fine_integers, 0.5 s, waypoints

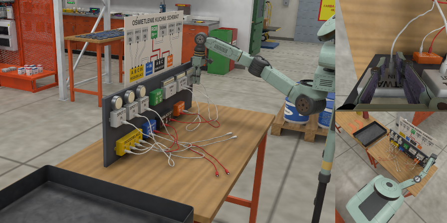R 872 -117 200, 3 0 -100, -3 100 0, 22. Base. Camera 132 1888 729, 40 -86 -32, -90 -43 3
87185,-11675,19952,-408,31097,29,2165,0,0,0

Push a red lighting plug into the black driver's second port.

85123,-11288,21841,-347,30992,-29,2169,-10,23,2
